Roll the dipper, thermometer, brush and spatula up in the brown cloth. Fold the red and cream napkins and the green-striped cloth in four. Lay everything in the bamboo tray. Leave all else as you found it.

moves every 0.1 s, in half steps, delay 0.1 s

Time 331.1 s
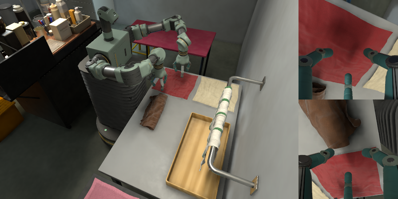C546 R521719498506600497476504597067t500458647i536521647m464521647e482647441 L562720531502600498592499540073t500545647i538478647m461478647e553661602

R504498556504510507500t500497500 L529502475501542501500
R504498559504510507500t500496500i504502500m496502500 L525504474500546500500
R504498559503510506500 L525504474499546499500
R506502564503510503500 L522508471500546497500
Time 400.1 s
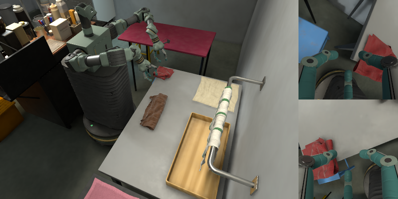C546 R507727531549587493413547485054t500465647i531518647m470517646e460645476 L532728586537587468546453425050t500533647i528484647m472484647e494672673

R498470496503500508500e488482492 L503468500503500508500
R498476496503500506500 L500474500503500506500
hold
R499490499
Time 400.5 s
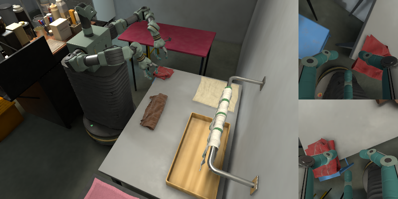C546 R507723531544589495411544486054t500465647i531518647m470517646e458642474 L533723586533589470548457424050t500533647i528484647m472484647e495670672

hold
hold
hold
R493486502 L501484496
R489474503 L506472494
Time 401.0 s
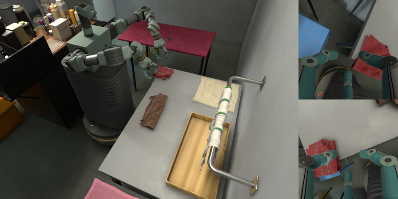C546 R508722531544590495411543487054t500465647i531518647m470517646e457641473 L533723586533590470548457423050t500533647i528484647m472484647e495669672

R483462506500502500500 L514454488e508476488
R480460506501506501500t500499500m499501500 L517448485t500503500i503498500m497498500
R479464508504516504500 L523458478502494504500
R479472508507528507500t500498500i502501500m498501500 L526474475503486508500t500503500i503498500m497498500
